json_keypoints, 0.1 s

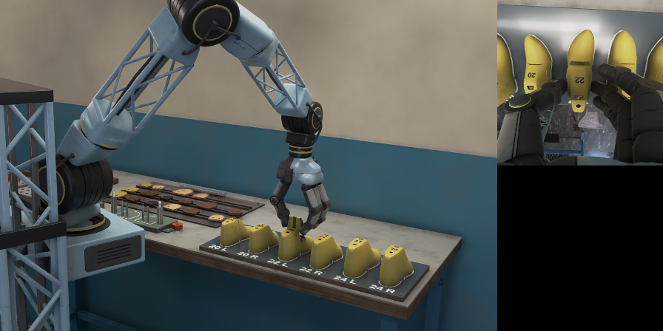R 580 -207 100, 0 1 -100, 29 -96 0, 33, tips 0 -31 176, 30 35 178, 0 26 179, -30 35 178. Base. Camera -521 -1236 594, 65 72 -23, 75 -66 3
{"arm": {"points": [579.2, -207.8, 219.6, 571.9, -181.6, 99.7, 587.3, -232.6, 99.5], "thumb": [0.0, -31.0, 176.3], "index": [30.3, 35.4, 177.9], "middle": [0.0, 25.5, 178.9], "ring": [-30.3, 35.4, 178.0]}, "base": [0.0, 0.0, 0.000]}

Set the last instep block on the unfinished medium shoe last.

{"arm": {"points": [577.5, -208.9, 204.5, 572.5, -189.9, 84.6, 583.5, -226.6, 84.4], "thumb": [0.0, -24.3, 174.5], "index": [30.3, 35.3, 177.9], "middle": [0.0, 13.9, 175.6], "ring": [-30.3, 35.3, 177.9]}}
